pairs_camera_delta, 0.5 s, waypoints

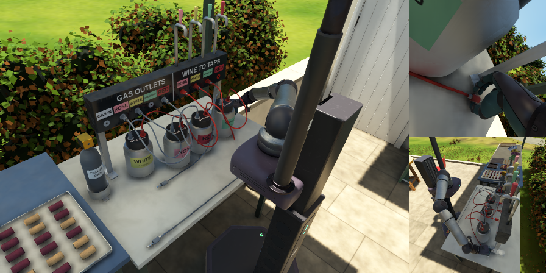R 153 -134 1751, -13 60 79, -98 -22 0, 26, tips 15 26 124, 24 68 126, 6 68 125, -9 40 66, -21 40 60. Base. Camera 993, 5 -78 -62

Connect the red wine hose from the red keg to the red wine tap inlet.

position x=+0 y=+3 z=+2 rotation rx=-0.1 ry=-0.1 rz=+0.0 grip=-13 thumb thumb_x=+0 thumb_y=+7 thumb_z=+0 index index_x=+0 index_y=-10 index_z=+0 middle middle_x=+0 middle_y=-8 middle_z=+0 ring ring_x=+0 ring_y=+0 ring_z=+0 little little_x=+0 little_y=+0 little_z=+0 | base forward=+0 left=+0 turn_left=+0.0
